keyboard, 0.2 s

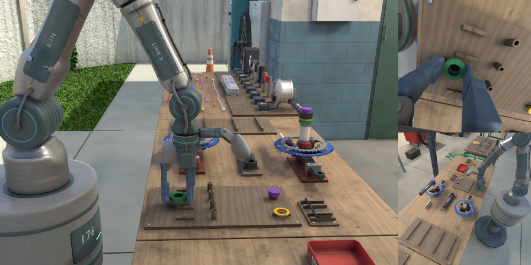R -31 491 954, 0 100 0, 100 0 5, 42. Base. Camera 513, 0 32 95, 100 0 0

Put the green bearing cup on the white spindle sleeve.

> r20 w1 x6
